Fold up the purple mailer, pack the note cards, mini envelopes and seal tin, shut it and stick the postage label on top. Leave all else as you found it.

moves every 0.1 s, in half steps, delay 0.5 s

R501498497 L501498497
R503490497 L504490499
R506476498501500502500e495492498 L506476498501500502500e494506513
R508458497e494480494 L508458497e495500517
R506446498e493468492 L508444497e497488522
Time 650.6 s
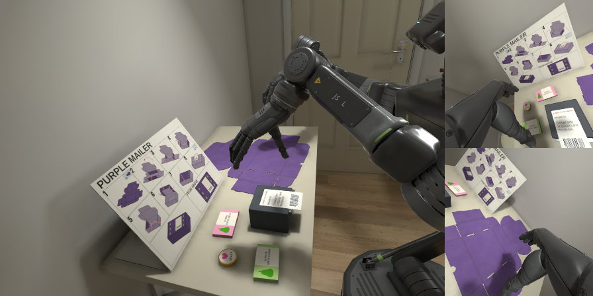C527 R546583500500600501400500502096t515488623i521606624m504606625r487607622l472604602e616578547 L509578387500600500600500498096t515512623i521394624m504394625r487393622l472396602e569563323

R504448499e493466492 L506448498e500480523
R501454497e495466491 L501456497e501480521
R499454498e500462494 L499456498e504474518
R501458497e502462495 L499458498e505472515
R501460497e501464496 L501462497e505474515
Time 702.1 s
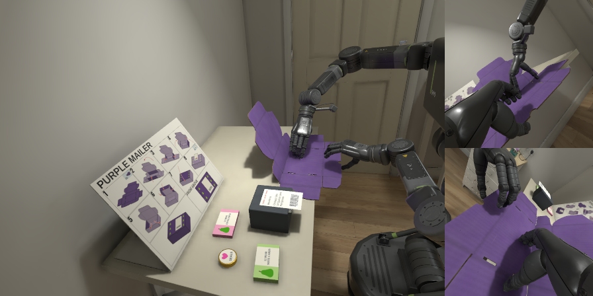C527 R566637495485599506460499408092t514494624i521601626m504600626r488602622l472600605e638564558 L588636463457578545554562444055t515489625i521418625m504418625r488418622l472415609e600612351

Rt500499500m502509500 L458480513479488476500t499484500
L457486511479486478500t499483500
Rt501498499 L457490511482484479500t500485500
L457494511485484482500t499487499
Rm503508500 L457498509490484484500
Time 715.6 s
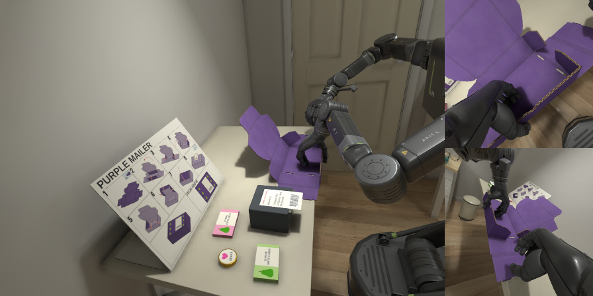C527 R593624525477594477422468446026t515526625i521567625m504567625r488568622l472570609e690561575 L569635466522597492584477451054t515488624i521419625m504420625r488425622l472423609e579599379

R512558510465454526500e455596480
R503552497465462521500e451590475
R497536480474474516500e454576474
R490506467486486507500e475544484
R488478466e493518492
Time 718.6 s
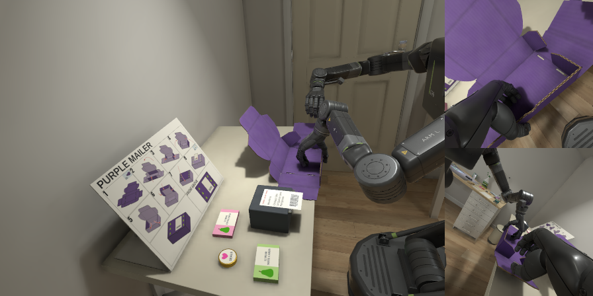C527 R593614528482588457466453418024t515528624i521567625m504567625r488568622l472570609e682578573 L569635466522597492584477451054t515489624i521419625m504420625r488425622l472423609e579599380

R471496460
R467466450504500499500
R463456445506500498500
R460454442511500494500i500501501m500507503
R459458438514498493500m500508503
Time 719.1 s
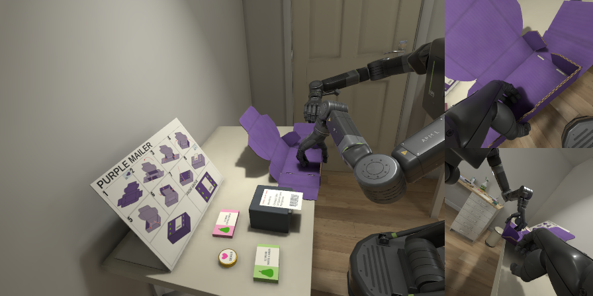C527 R593628535480585451468447422025t515527624i521567625m504567625r488568622l472570609e681583572 L569635466522597492584477451054t515489624i521419625m504420625r488425622l472423609e579600380

R459458440517500494500e450474497
R464466441517500494500e449472495
R468476441517500494500
R473486444514500493500t500498500i500502500m499503500r500502500l501502500
R478496451509500497500t500497500m499504500
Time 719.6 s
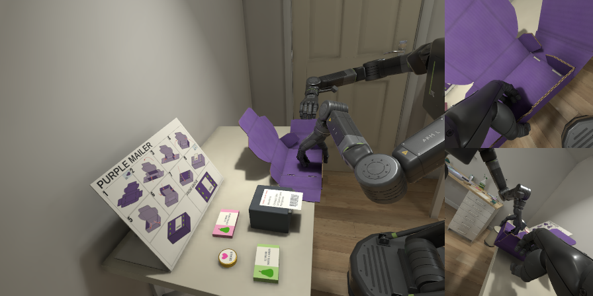C527 R584619523482587455466451419025t515527624i521567625m504567625r488568622l472570609e675583571 L570635465522597491584476451053t515489624i521422625m504421625r488425622l472423609e579600380

R481506458504500499500t500498500
R489512470t500496500i500504499m500506499r500504500l500504500
R493514481t500498500i500502499m500504499r500502500l500502500
R495516487t501494500i500505500m500507499r500505500l500505500
R495520487t501497500i500503500m500505500r500503500l500502500
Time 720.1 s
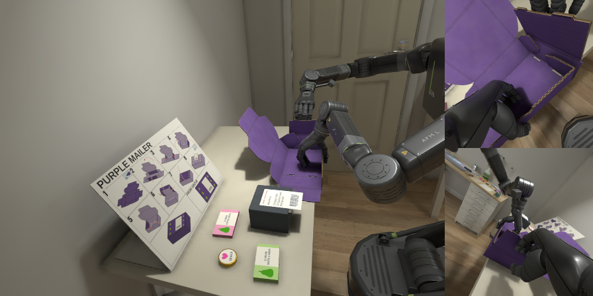C527 R575613508487594468464465413029t515525624i521569626m504570626r488569622l473571609e660577568 L570635465522597491584476451052t515489624i521423625m504421624r488425622l472423609e579599380

R495528487t500495500i500505500m500507500r500505500l500505500
R498534488t500497500
R499528492i500504501m501504501
Ri500502501m501501501
Rm500497501
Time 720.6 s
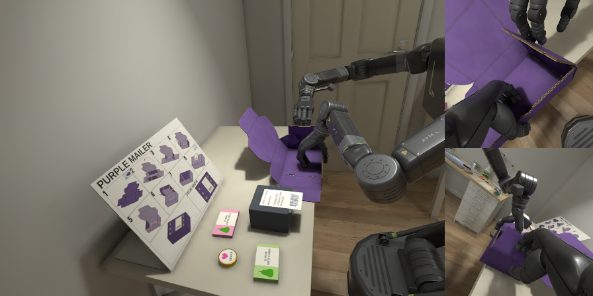C527 R573617503487594468464465413040t515520624i521573625m504576624r488574622l473576609e657579566 L570635465522597491584476451052t515489624i521423625m504421625r488425622l472423609e579599380

Rm500496500
Rm500495500 L505504496m500499501
Rm500495500 L509478495498500501500i500497501r500498500l500498500
L512444493499498504500i500497500m500498500r500495500l500495500
Ri500501500m500498500 L508406497504494511500i500498500m500498500r500493500l500494500
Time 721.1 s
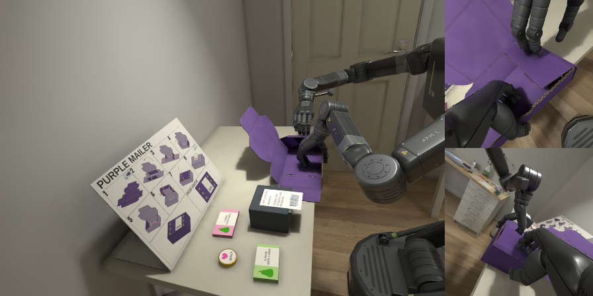C527 R573621502487594467464465413047t515517624i521577626m504581625r488577622l473579609e657582565 L570635465522597491584476451052t515489624i521422625m504421625r488425622l472423609e579599380

L498392501504490516500t500496501i500503500m500503500r500502500l500502500
L472396512504492516500t500494500i500505500m500505500e472446529
R501506497 L447412523502494512500
L425422533503496509500t500498500i500501500m500501500
L414428538503498508500t500491499i500504499m500502499
L410430539505500507500t500499500i500502500m500502500
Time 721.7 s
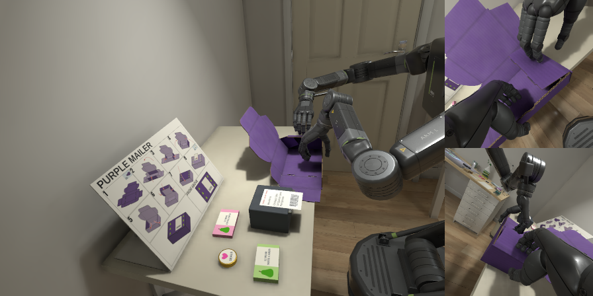C527 R572621502487593467465465413045t515517624i521577626m504576625r488577622l473579609e657582565 L571625465519598492586480453054t515488624i521419625m504419625r488421622l472419609e577596381

Rm499500500 L411428541505500509500t500495500i500504500
L412430540505500509500t501488498i500508499m500504500
L412430540505500509500t500502500i500499500m500501500
L410430539505498509500i500497500e497438550
L410432539503498509500e502434552
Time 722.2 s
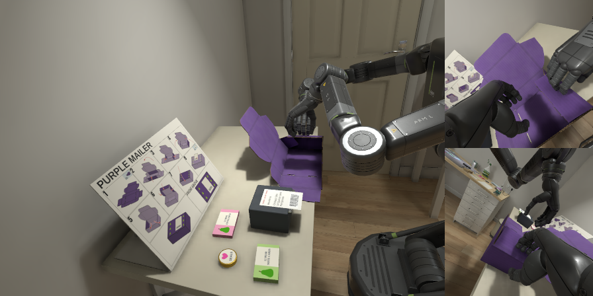C527 R572621502487594467465465413045t515517624i521577625m504576625r488577622l473579609e657582565 L554601473508600496590490457040t515479624i521425625m504424625r488425622l472423609e570580392

Rm500501500 L412446538503500509500
L414470538503500508500
Rm501501500 L410510534
Ri499500500 L415542531
L446540515
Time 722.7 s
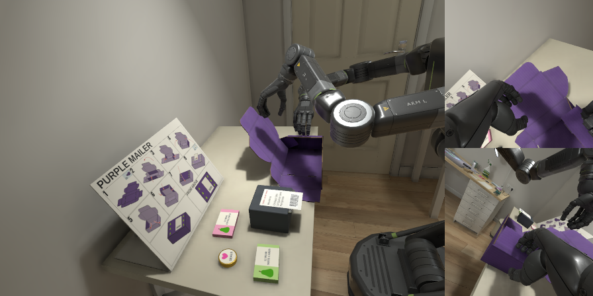C527 R572621502487594467465465413045t515517624i521577625m503576625r488577622l473579609e657582565 L530583484502600499591497458037t515479624i521426625m504426625r488425622l472423609e569565405

L480516503503500503500
hold
hold
hold
hold
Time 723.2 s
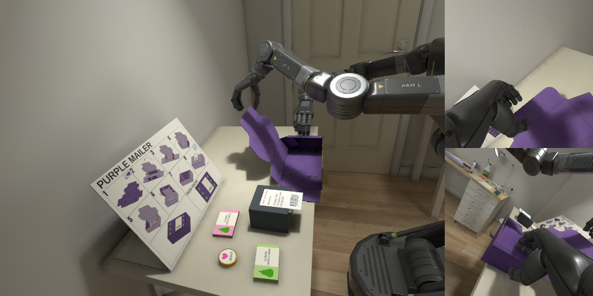C527 R572621502487594467465465413045t515517624i521577625m504577625r488577622l473579609e657582565 L508583493500600500591500458040t515481624i521425625m504426625r488425622l472423609e574558421

Rm499501501 L504500499
Ri500500501 L506500498
hold
hold
hold
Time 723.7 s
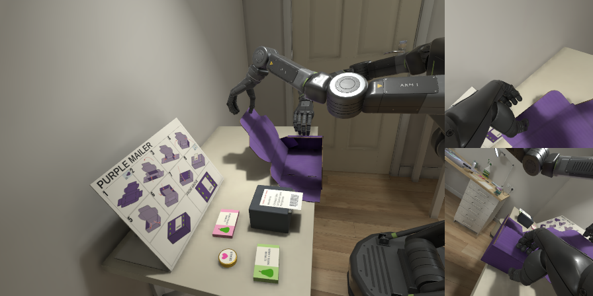C527 R573621502487594467465465413045t515517624i521577625m504577625r488577622l473579609e657582565 L507584493498600501591502458040t515481624i521425625m504426625r488425622l472423609e573559420

L521522488
L542542481
Ri500499500 L553538475501500502500
L558510477501500504500
L563488475501500504500e490516455
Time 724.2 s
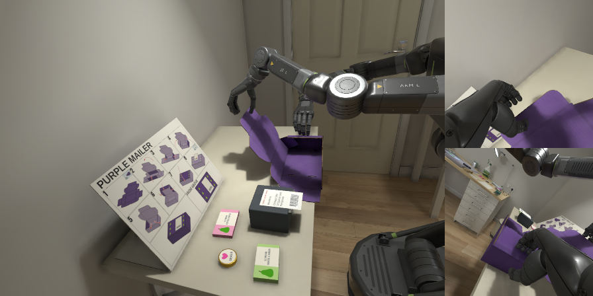C527 R573621502487594467465465413045t515517624i521577626m504577626r488577622l473579609e657582565 L508584494498600501591502458040t515481624i521425625m504426625r488425622l472423609e573559420

Ri500500499m501500500 L567474474501500504500e491504457
L567466474502500506500i500501500
L565466474504500505500
L561474476503500503500
L558482477501500504500
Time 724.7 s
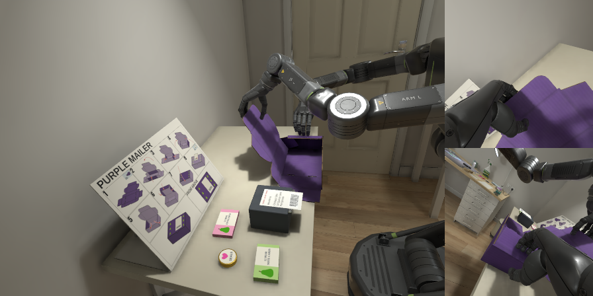C527 R572621502487594467465465413045t515517624i521577626m504577625r488577622l473579609e657582565 L521590489496600502591505458040t515481624i521425625m504426625r488425622l472423609e570569407

L558486477501500504500
R502502499502500499500 L556488478501500504500
Rm500499500 L556490478501500504500
L550490480
L533492486501500502500
